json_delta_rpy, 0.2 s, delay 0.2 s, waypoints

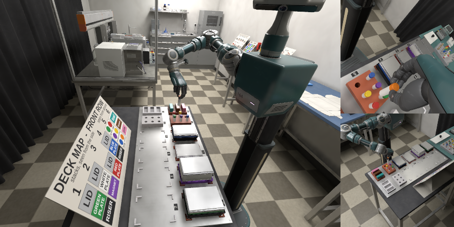R 276 -302 187, 1 0 -100, -25 97 0, 9, tips 15 35 123, 24 60 125, 7 59 125, -10 41 57, -21 40 52. Base. Camera 595 481 613, -27 -79 -55, -96 29 5

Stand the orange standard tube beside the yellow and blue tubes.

{"arm": {"position": {"x": -56.3, "y": -0.7, "z": -67.2}, "rotation": {"roll": -0.1, "pitch": 0.6, "yaw": 0.0}, "grip": 0.00, "thumb": {"thumb_x": 0.6, "thumb_y": 10.9, "thumb_z": -3.7}, "index": {"index_x": -1.2, "index_y": -6.2, "index_z": -1.9}, "middle": {"middle_x": -0.4, "middle_y": -4.8, "middle_z": -2.3}, "ring": {"ring_x": -0.4, "ring_y": 1.3, "ring_z": -0.7}, "little": {"little_x": 0.2, "little_y": 0.3, "little_z": -0.3}}, "base": {"forward": -0.1, "left": -0.6, "turn_left": 0.0}}
